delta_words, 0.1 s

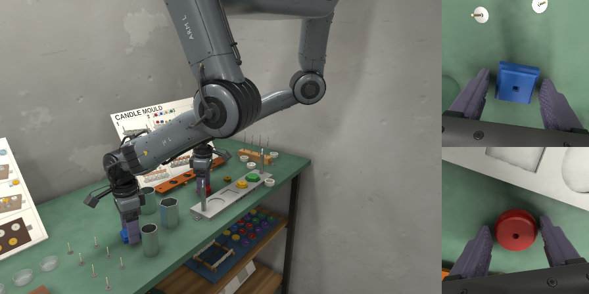R -62 503 923, 0 100 0, -17 0 -99, 62. L -251 502 670, 0 100 0, -52 0 86, 64. Base. Camera 521, 0 35 94, 100 0 0

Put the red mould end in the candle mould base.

R right 0 close 14 L right 0 B500500500
